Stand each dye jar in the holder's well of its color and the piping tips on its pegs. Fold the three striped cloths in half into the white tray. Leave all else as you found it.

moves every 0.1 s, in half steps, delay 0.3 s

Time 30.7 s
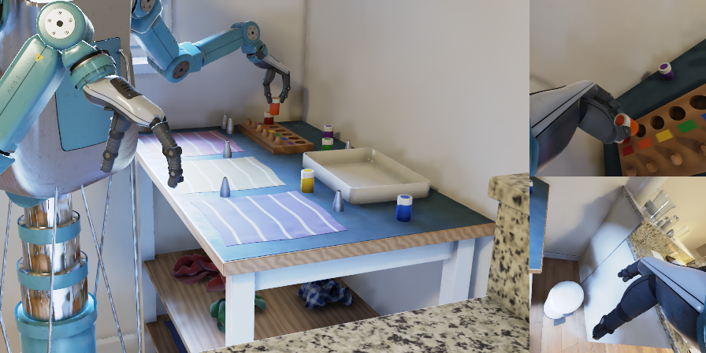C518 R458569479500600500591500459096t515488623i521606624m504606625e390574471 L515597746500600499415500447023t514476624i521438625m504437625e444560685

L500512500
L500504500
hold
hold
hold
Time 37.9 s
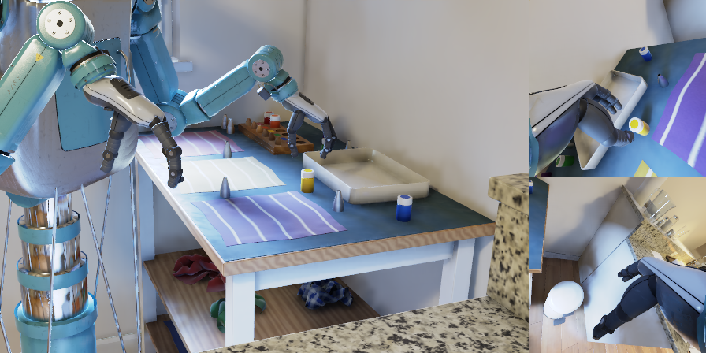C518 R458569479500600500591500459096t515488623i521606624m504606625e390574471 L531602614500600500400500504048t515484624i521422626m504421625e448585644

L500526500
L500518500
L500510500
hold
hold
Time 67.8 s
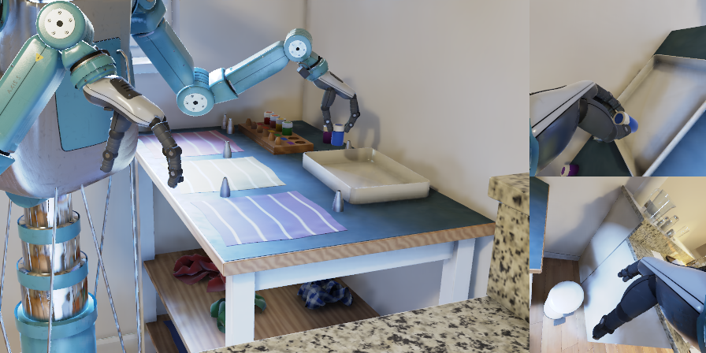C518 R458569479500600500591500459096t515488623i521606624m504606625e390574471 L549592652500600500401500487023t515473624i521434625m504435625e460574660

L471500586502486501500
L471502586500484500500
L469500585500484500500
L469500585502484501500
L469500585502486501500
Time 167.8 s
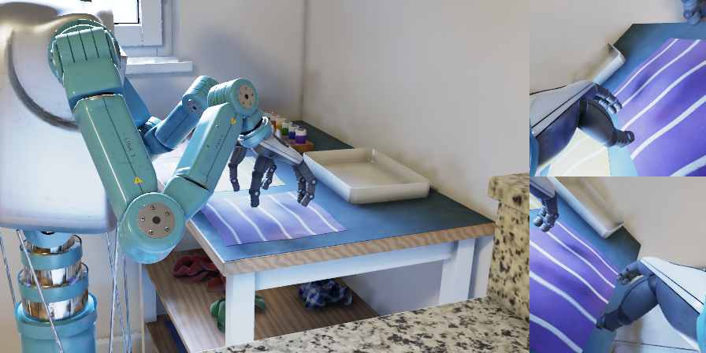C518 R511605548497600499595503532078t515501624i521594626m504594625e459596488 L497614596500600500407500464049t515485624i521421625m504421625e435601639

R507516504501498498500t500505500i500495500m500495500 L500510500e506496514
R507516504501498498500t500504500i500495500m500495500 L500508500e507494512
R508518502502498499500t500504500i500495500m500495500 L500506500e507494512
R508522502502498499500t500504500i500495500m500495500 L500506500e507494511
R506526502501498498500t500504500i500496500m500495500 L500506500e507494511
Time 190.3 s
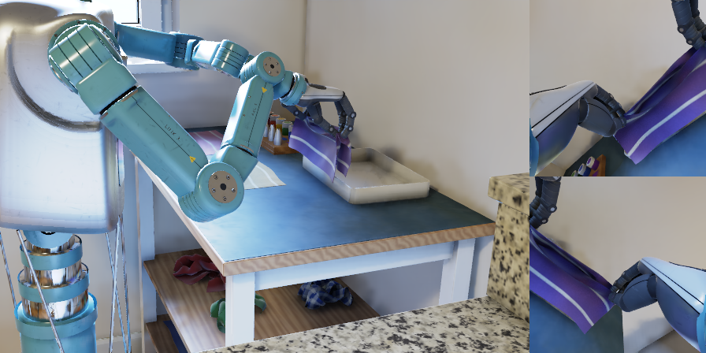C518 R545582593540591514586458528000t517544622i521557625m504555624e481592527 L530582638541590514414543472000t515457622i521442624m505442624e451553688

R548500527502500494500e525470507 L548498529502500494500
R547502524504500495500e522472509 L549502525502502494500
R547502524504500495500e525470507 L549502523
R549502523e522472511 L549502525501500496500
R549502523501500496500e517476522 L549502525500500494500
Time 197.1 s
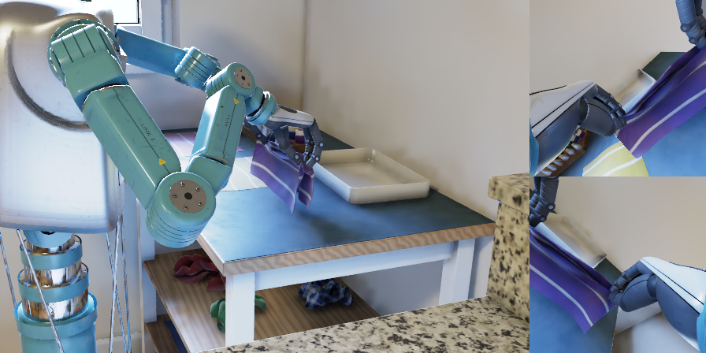C518 R521591560524596510590474535000t517544622i521557625m504555624e469587485 L504591605525596509410526465000t515457622i521442624m505442624e462562663

R519530506 L519528508498500506500
R526524510498500506500 L526524512498500506500
R531518514498500506500 L531520514496500505500
R533516514496500505500 L533516516496500505500
R531516514497500503500 L533514516498500506500
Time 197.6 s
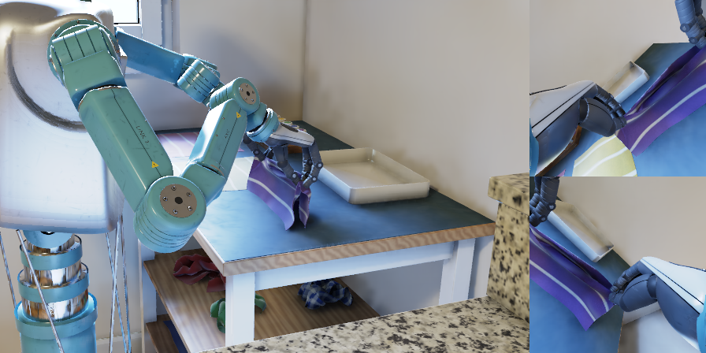C518 R523600560518598508591480535000t517544622i521557625m504556624e468589486 L505600605518598508409520465000t515457622i521442624m505442624e461566664

R531516514499500504500 L531514514499500504500
R532516512499500504500 L531516514497500503500e500494506
R530516511499500504500 L530518513497500503500
R528516510499500504500 L530516513499500504500
R526518510499500504500 L526518512499500504500
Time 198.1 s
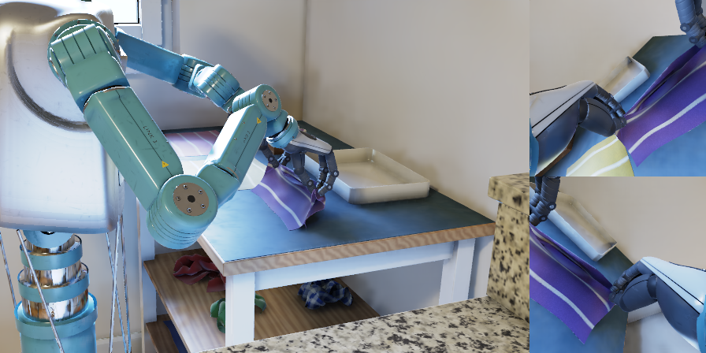C518 R531604563513599506592485536000t517544622i521557625m504556624e473590492 L513604608514599506408515464000t515457622i521442624m505442624e460566666

R526518510499500504500 L524518509497500503500
R524520509499500504500 L524520511497500503500
R522518511499500504500 L522518511499500504500
R521518508 L520518510499500504500
R519520508497500503500 L521518508
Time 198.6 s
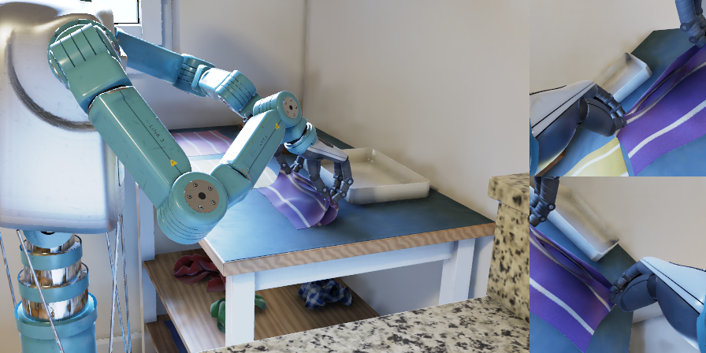C518 R538609566509599504593490536000t517544622i521557625m504556624e476590497 L520609611510599504407511464000t515457622i521442624m505442624e460566666

R519520508 L521520508499500504500
R521518508499500504500 L519520508
R519518508 L517518507497500503500
R515514505499502502500 L515514506
R510510503 L511510505
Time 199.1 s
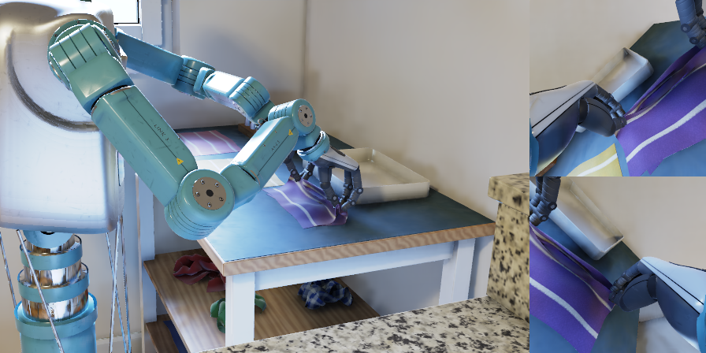C518 R543614568506600503593493537000t517544622i521557625m504556624e478590501 L526614613506600503407507464000t515457622i521442624m505442624e460567665

R506504502
R502502501
hold
hold
Rt501515493i499487494m500496497 Lt502485494i499512496m500504499
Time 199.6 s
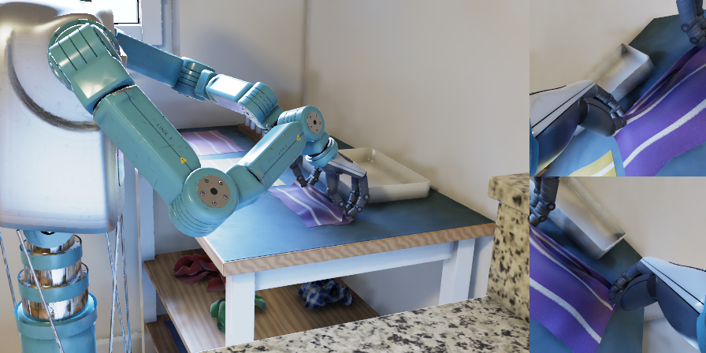C518 R546617569505600502593495536000t517544622i521557625m504556624e479590503 L529617614505600502407505464000t515457622i521442624m505442624e460568664

Rt500500499i500498498m500504500 Lt501499499i500502499m499497500
Rt499484502i500510500m500513501 Lt500515502i500490501m499489501
Rt499477502i500514500m500515501 Lt500520502i500486501m499487501
Rt499478503i500515501m500513501 Lt499520502i500486501m500489501
Rt499489501i500508500m500506500 Lt500510501i500494501
Ri500502500m500501500 Li500498500m500498500
hold
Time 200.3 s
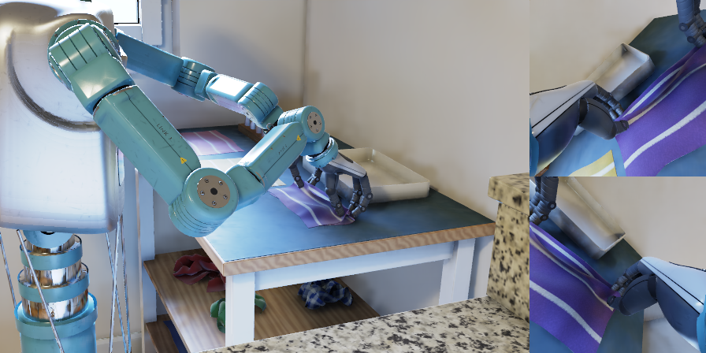C518 R546617569505600502593495536025t516528624i521568625m504569625e479590503 L529617614505600502407505463026t515472624i521432625m504431625e460568664

hold
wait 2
R500494500 L500494500
R499488502 L500488500
R499478502 L499480502
R499472504499498502500 L499472502e507480506
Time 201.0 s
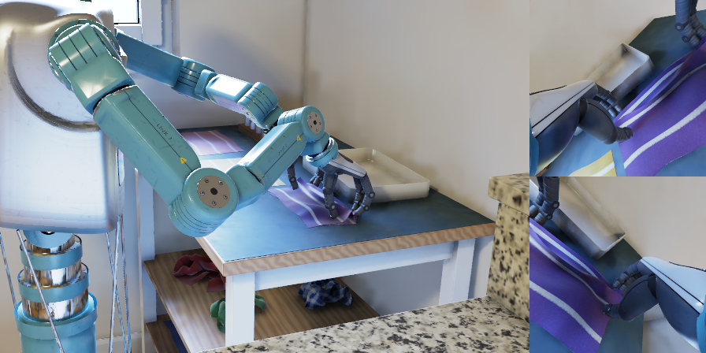C518 R546617569505600502593495536035t515521624i521572625m504572625e479590503 L529617614505600502407505464036t515479625i521428625m504428625e460568664

R497468503 L499468502
R497468503m500501500 L498466501
R489470501 L490468499499500502500
R482472497t500499500i500501500 L482472497t500501500m500499500
R473482492498500501500 L473484492499500502500
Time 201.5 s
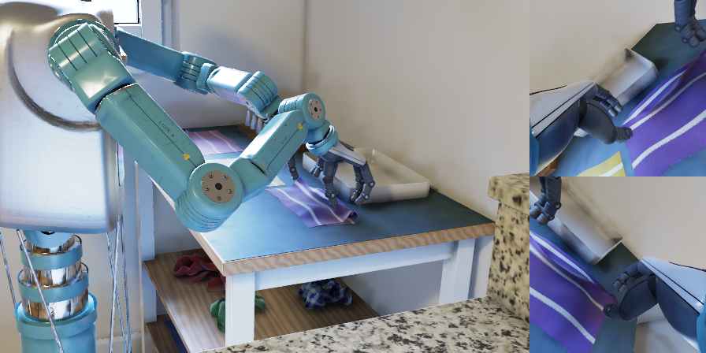C518 R546610570504600502593495537036t515521624i521572625m504572625e481588504 L528610615505600502407506464036t515479625i521428625m504428625e461564666

R466494488497500503500m500501500 L466494488499500504500i500499500
R462502487498500506500 L462502487t500501500
R462504487t500499500i500501500m500501500 L463504485499500504500t500501500i500498500m500499500
R462504487499500504500 L463504485498500506500
R466504488497500503500 L466504488t500501500
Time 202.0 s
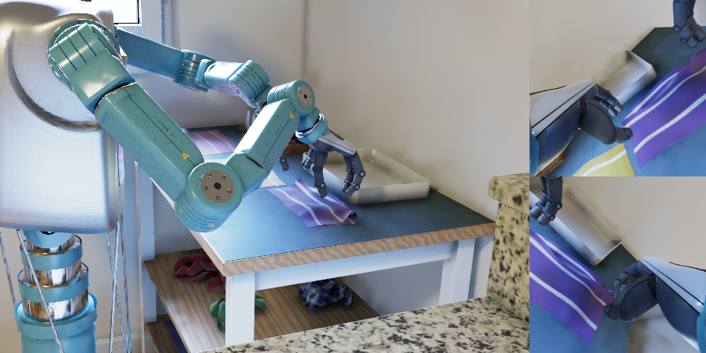C518 R538606568502600501593497537037t515521624i521573625m504573625e480588501 L521606612503600501407503464037t515479625i521427625m504427625e460564667

R476502491499500504500 L474502490
R485502495 L483502493499500502500e502496501
R492500498499500502500e500494492 Le502494501
hold
hold
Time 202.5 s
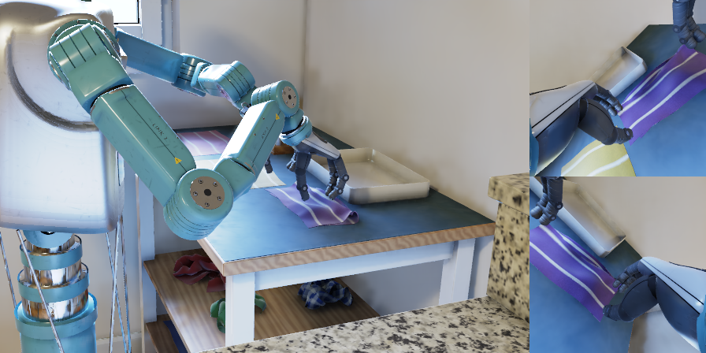C518 R531606565500600500593500537039t515520624i521574625m504574625e477589498 L513607609501600500407501464039t515480625i521426625m504426625e460565667

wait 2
R500502500 L499502502i500501500
R500506500t500501500i500498500m500499500 L501506504t500498500i500502500m500502500
R500512500t501504500 L502512507500502500500t500495500i500503500m500501500
R502518501500502500500t500502500i500499500m500498500 L502518509t500497500m500502500
R502528501t500503500i500499500m500499500 L501528511500502500500t500496500i500503500
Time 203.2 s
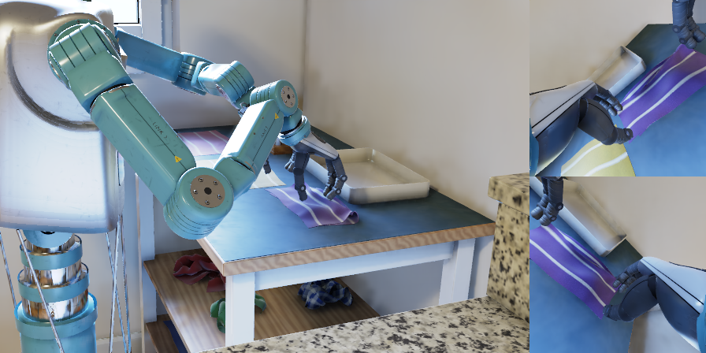C518 R530607565499600500593501537039t515520624i521574625m504574625e477588497 L513607609500600500407500464039t515480625i521426625m504426625e460565668

R501536502500502500500t501511498i500493499m500496499 L502534513t501489497i500508498m500504499
R500538500t500501500i501500500m500499500 L502536509500502500500t500498500i500501500m500501500
R500532500t501508498i500495499m500496499 L501532504t500503500m500501500
R500526500t499495501i500501501m500500501 L500524500
R500518500i500501501 L500518500
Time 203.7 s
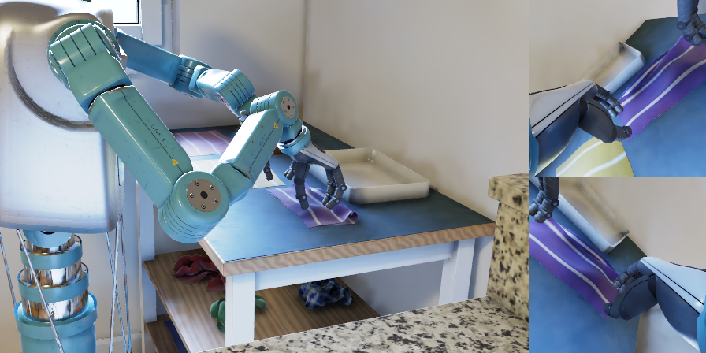C518 R531613565499600500594501535027t516528624i521569625m504570625e474591497 L514613612500600500406500465025t516471623i521433624m504430625e457568670

R500514500 L500514500
R500510500 L500510500
L500506500
R500506500
hold
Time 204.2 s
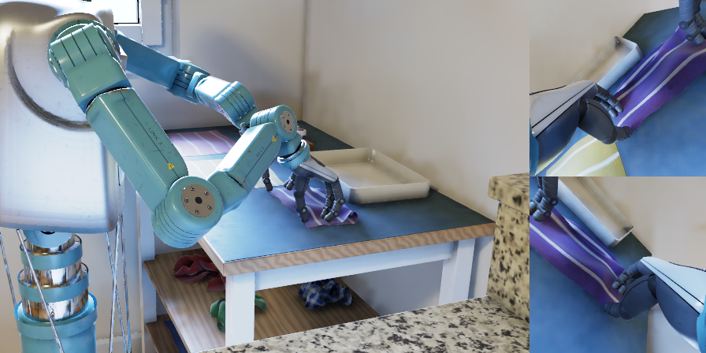C518 R531619565500600500594500535030t515524624i521569625m504570625e472592496 L514619612500600500406500466031t515476624i521430625m504430625e456571669

Ri500501500 Li501499500
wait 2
Rt500503500i500499500m501500500
Rt501510498i500495499m500497499 Lt500491498i500505499m500503499
Rt500503500i500499500m500499500 Lt501481495i499511497m500506498
Rt501508498i500494499m500497500 Lt502475493i499516496m500508498
Rt501511497i499491498m500495499 Lm500507498
Lt501491498
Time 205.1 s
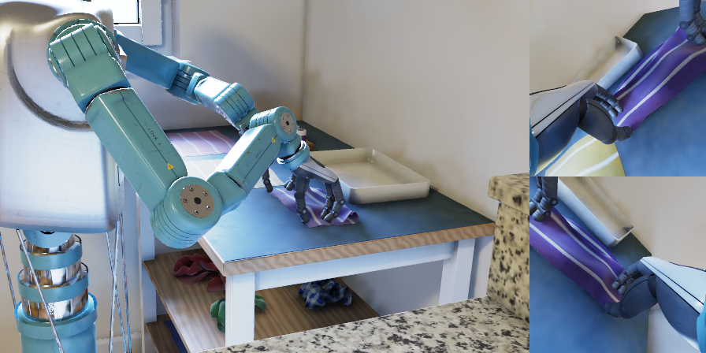C518 R531619565500600500594500535024t515529624i521568625m504568625e472592496 L514619612501600500406501465025t515472623i521432625m504431624e456571669

Rt501514495i499490497m500494498 Lt500494498i500506499m500504500
Rt501511496i500492498m500495499 Lt500497499i500505499
Rt499490504i501504503m500499502 Lt501492497i500509498m500504500
Rt499492504i501505502m500502502 Lt500493498i500508498
Rt499489504i501506502m500502502 Lt500495499i500506499m500502501
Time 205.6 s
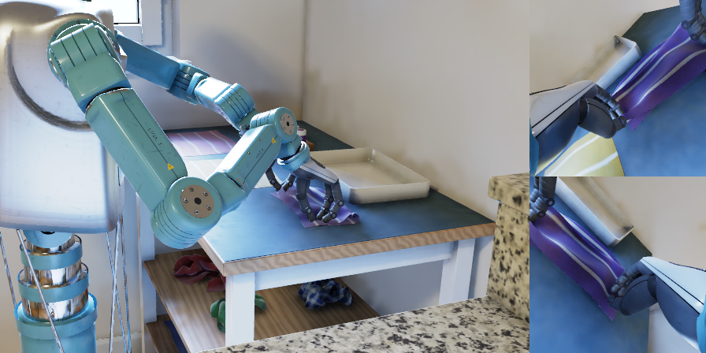C518 R531619565500600500594500535001t517543619i520556622m504562623e472592496 L514619612500600500406500466000t517456620i520442623m504440622e456571669

Lt499498500i500504499m500500501
Rt500498501i500504501m500502501 Lt500494498i500507498m500501500
Rt500508498i500498500m500499500 Lt500494498
Rt502518494i499492497m500496499 Lt500496499i500506498m500501500
Rt502524490i499487495m500494497 L500504500i500505499
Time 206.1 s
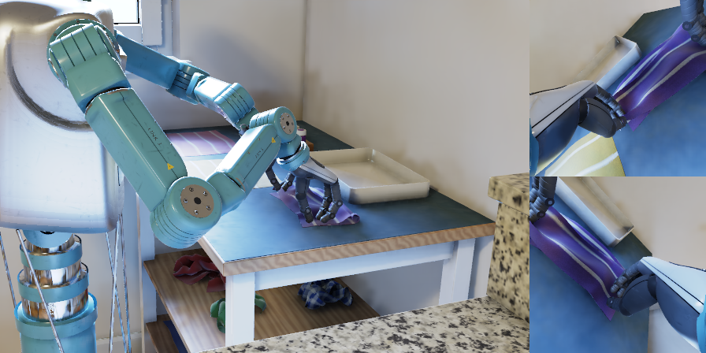C518 R531619565500600500594500535011t515534624i521560624m504561624e472592496 L514619612500600500406500466000t517457621i521443624m504443623e456571669

Rt502517493i499489496m500494498 Lt500490497i499510497m500502500
Lt501485493i499513495m501504498
Rt500488505i501505502m500504503 Lt501484493i499514495m501504499
Rt500489504i501503502m500504503
Rt501500501i500499500m500501501 Lt501486494i499513495
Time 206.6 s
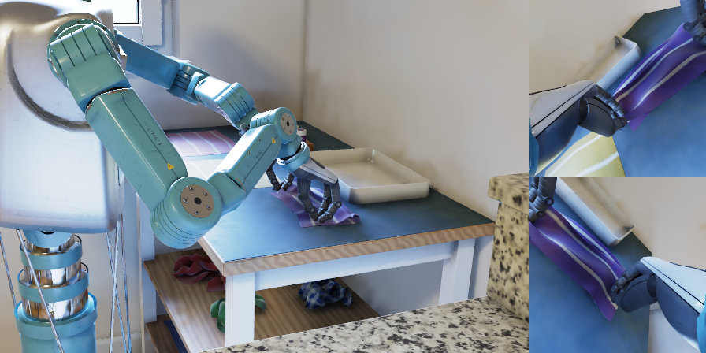C518 R531619565500600500594500535000t515548620i520556623m504555622e472592496 L514619612500600500406500466000t517457622i521443624m504446623e456571669

Rt500496501i500503501m500501501 Lt500487495i499512496
Rt500501500i500501501 Lt500489496i499510496
Rt501507498i500496499m500498500 Lt500491497i500509497m499501500
Rt502515494i500492497m500496498 Lt500493498i500508497
Rt501513495m500496499 Lt499495499i500507498m500500501
Rt502516493i499489496m500495498 Lt500489495i499511496m500502499
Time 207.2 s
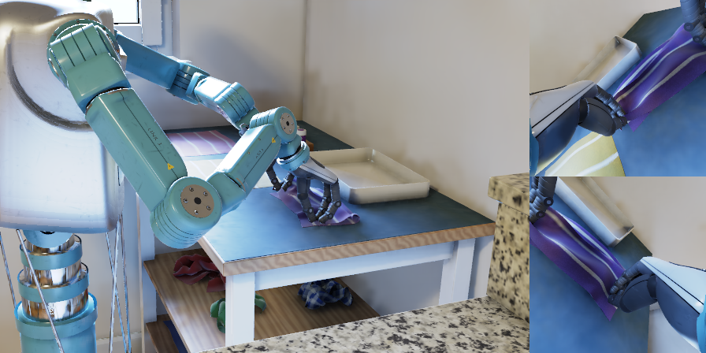C518 R531619565500600500594500535001t516541623i521556624m504557624e472592496 L514619612501600500406500466000t517457622i521444625m505447623e456571669

Rt502516492i499488495 Lt501482492i498516494m500505498
Lt501481491i498516493
Rt500493503i500502501m500502502 Li499516493
Rt500495503i500499501m500499502 Lm501504498
Rt500497503
Ri500498501m500497501
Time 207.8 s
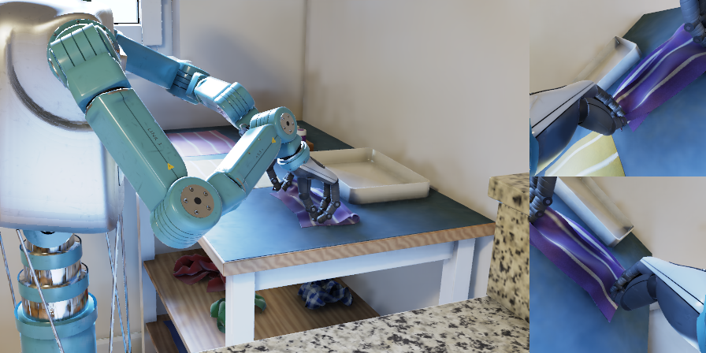C518 R531619565500600500594500535000t515548621i521555624m504553623e472592496 L514619612501600500406500466000t516457622i519444625m504448623e456571669

Rt501503501i500496501m500496501 Li499516493
Rt501504500i500496500m500495500
Ri500494499m500495500
Rt501508497i500493497m501496498
Rt502521492i498485494m501492496
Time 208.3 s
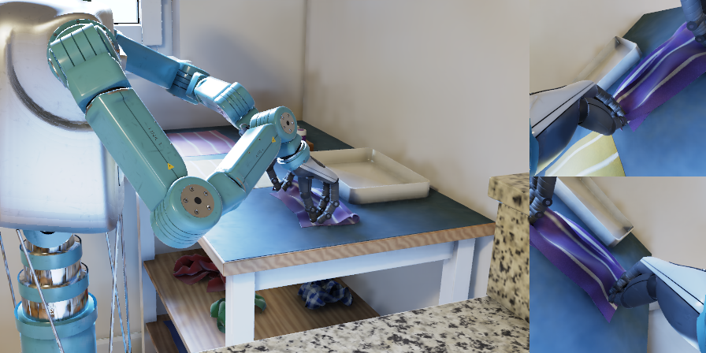C518 R531619565500600500594500535000t515543625i521553626m504551626e472592496 L514619612501600500406500466000t517457622i521444625m504448623e456571669

Rt503530487i497480491m501489494
Ri498480491
hold
Rt504527488
hold
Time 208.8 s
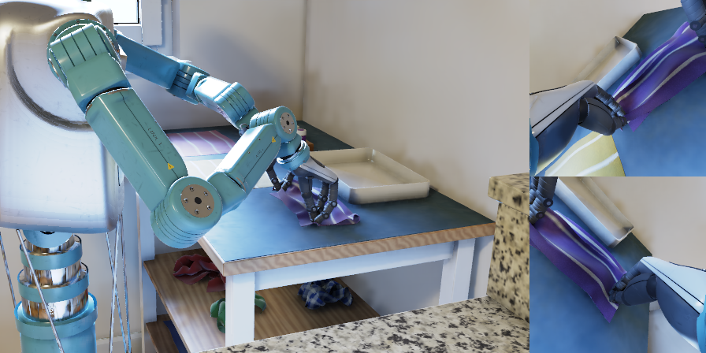C518 R531619565500600500594500535000t514546624i521551626m504547625e472592496 L514619612501600500406500466000t516457622i521444625m504448623e456571669

R500502500t504521491i498485493m500494496
R498496499t502511496i499491496m500497498
R500492500t502495500i501503500m500506500
R500490500501502498500t502494500i502502500m500503500
R498490499t501494500m500506501
R496494499501504498500t501497500m500502501
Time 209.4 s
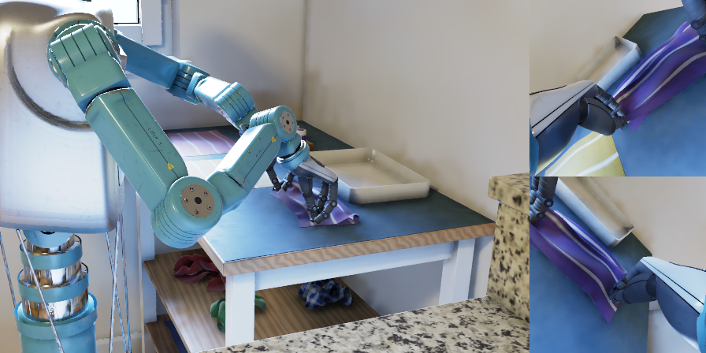C518 R530618565499600500594501535000t514545625i521552626m503548625e472592496 L514619612501600500406500466000t516457622i520444625m504448623e456571669

R496498501501504498500t500494500i500505499m501507500
R495502503501504498500t500498500i500503500m501502500
R496502501501504498500t500495500i500505500m500506500
R496502501501504498500t500499500i500501500m500502500
R496502501501504498500t500493500i500506500m500507500
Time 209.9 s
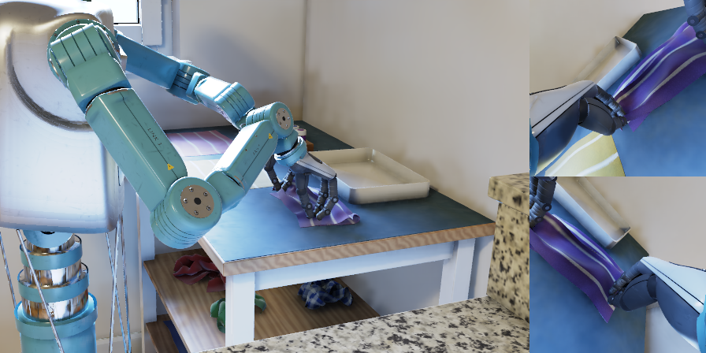C518 R529617565501600500595499533004t515537625i521557625m504556625e472592496 L514619612501600500406500466000t516457622i520444625m504448623e456571669

R496504501t500489500i500511500m500511500
R496508499
R498510499
R500510500
R502508501
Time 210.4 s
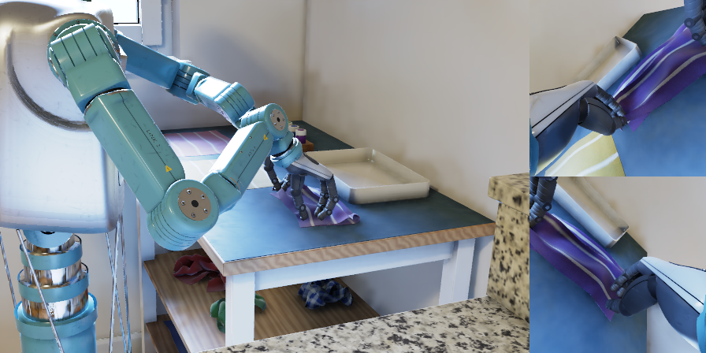C518 R528618565503600501595497530025t515527625i521567626m504567625e471593496 L514619612501600500406500466000t516457622i520444625m504448623e456571669

R499508502
R500510500
R500510500
R500510500500502500500
Rt501500500i499500500
R500510500500500500500
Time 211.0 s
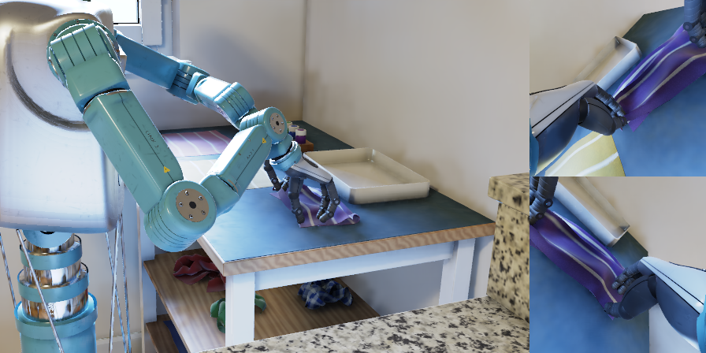C518 R528619565503600501595497530029t515525624i521569625m504568625e470594496 L514619612501600500406500466000t516457622i520444625m504448623e456571669

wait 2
Rt501502500i500499500
Rt502511498i500492498m500497499
Rt502521494i500487496m500493498
Rt503525492i500485495m500492497
Rt503522493i500489497m500493498
Ri500493498m500495499
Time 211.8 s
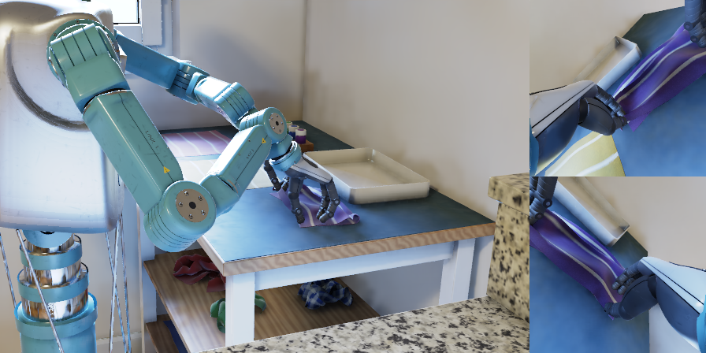C518 R528619565503600501595497530025t514526624i521564624m504567625e470594496 L514619612501600500406501466000t516457622i520444625m504448623e456571669

hold
Rt501510496i499491498m500497500
Rt501511496m500496500
R500506500t501512496i499489497
Rt502515494i500488496m500495499
hold
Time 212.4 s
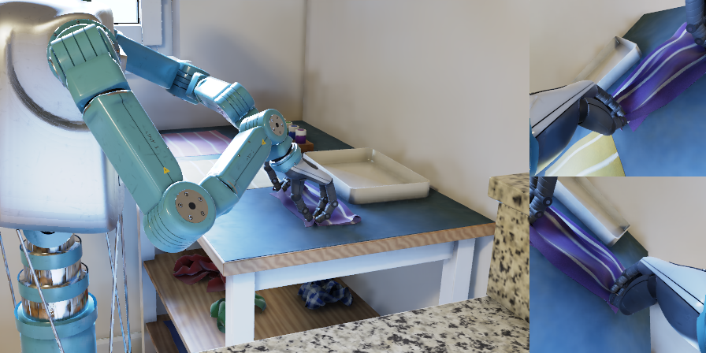C518 R528619566503600501595496530001t516542621i521557623m504559623e470594496 L514619612501600500406500466000t516457622i520444625m504448623e456571669

Rt502516493i500487495m501494498
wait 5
R498504501 L499502502
R499500502 L499498502
R502490501500498500500t501517493 L499490502502500499500
R502480501 L502482501
R504470501501498498500i498486495 L502472501501500496500e507482504
R506466502501498498500m500494498 L504468501501502496500
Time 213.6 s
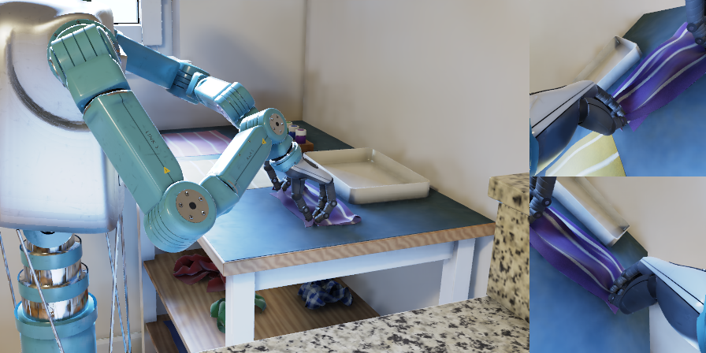C518 R529619566503600501595497530000t517542621i522557624m505556623e470594496 L514618612500600500406500466000t516457622i520444625m504448623e456570669

R508462502501498498500 L503466503501502496500
R508460502501498496500t502518492i500485494 L503462503502500494500
R507458504502498494500m500494498 L503458505504500493500
R507454506502498492500t502519492 L506452508504502493500
R506450508502498492500 L507448511503502490500
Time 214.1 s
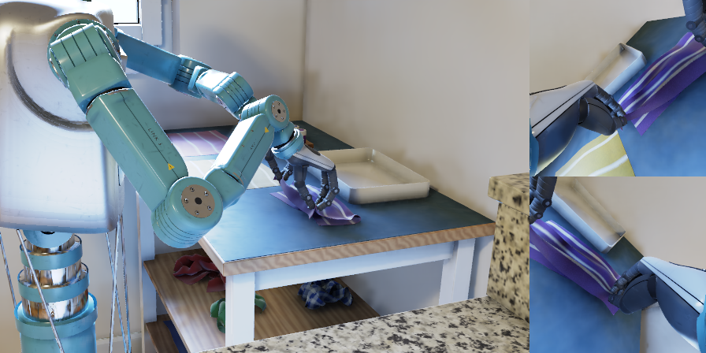C518 R530610566505600502595495531000t516542622i520556625m505556624e474591497 L514610613504600501406504466000t516457622i520444625m504448623e458566671

R507444511503500489500i499485494m500494497 L507446512503500489500
R507442512504500487500 L507442512506500487500e507468512
R506442514506502487500t501520491i498484493m500493497 L508442515506502487500e506466514
R507442517506502487500 L509442517505502485500e501470517
R507442519505500485500 L508442521505500485500e499472516
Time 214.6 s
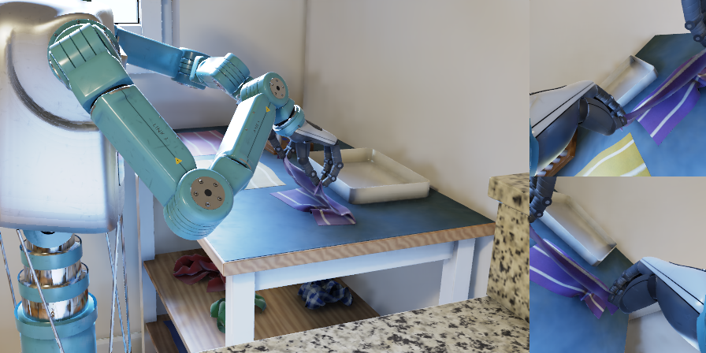C518 R532597568513599504594486532000t517542622i522556625m504556624e478588500 L516597615513599505406514467000t516457622i520444625m504448623e459560673

R506442523505500485500 L508442523506500487500t502481491
R507444525504502487500 L507444525506502487500
R506446529504502487500 L508444529504502487500
R505446531504500487500e527478529 L507446533504500487500
R504448535503500489500 L506448535503500489500
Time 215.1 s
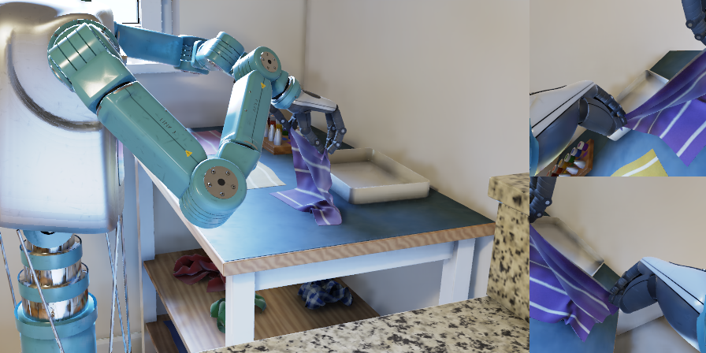C518 R534582573526596509591473530000t516542622i519556625m504555624e484585506 L519581621525596509409527469000t516457622i520444625m504448623e459552678

R506450535503500489500 L506452537503500489500
R505454539503500489500 L507454540503500489500
R505456539503500489500 L505456539505500489500m500504498e483474528
R504462535505500491500 L504460537505500491500
R503466530504500493500 L503466530502500492500
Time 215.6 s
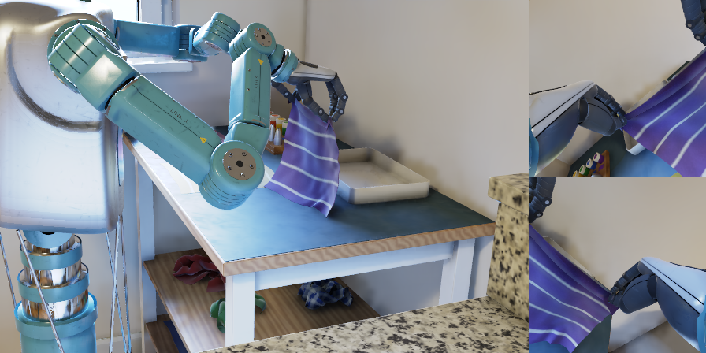C518 R536568582537592512588462529000t516542622i519556625m504555625e491580515 L521568630536592512412538471000t516457622i521444625m504448623e455547685

R503472526502500494500 L503474524502500494500
R503480520502500494500 L503480520501500496500
R500488513 L502486513501500496500
R500492506 L502492509
R501494502501500498500 L501496504
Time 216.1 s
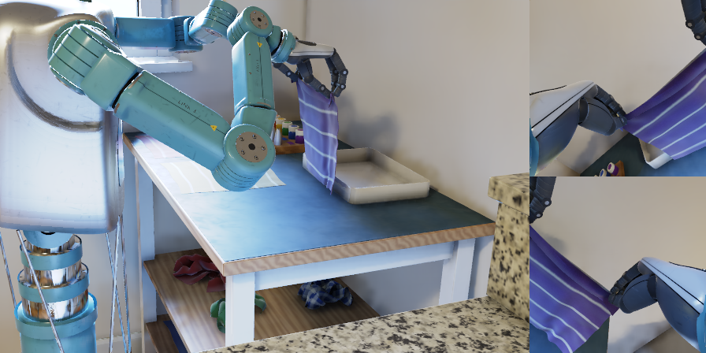C518 R538559591543589514585455528000t516542622i519556625m504555624e494576523 L522558638543589515415545472000t516457622i521444625m504448623e452543690

hold
Li499516493
hold
hold
hold
